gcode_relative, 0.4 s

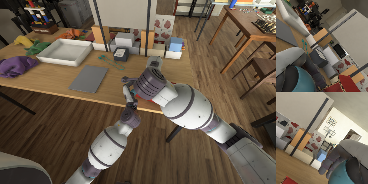R 635 23 228, 46 -5 -88, 88 -10 47, 45, tips 21 25 153, 30 91 154, 6 91 154. L 660 105 109, 90 -43 -9, -43 -90 0, 0, tips 22 -46 153, 29 -65 153, 7 -65 152. Base. Camera 191 14 630, 60 12 -79, 20 -98 0

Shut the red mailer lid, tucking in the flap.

T1 G91 G1 X-0.1 Y-3.0 Z-16.3 A0.0 B-1.1 C-3.2 S45.1
T2 G91 G1 X-18.4 Y5.2 Z2.0 A0.0 B0.0 C-0.2 S0.0
T2 M100 (thumb) -1.0 18.4 6.0
T2 M100 (index) 0.3 -8.3 3.0
T2 M100 (middle) -0.2 -6.0 2.7
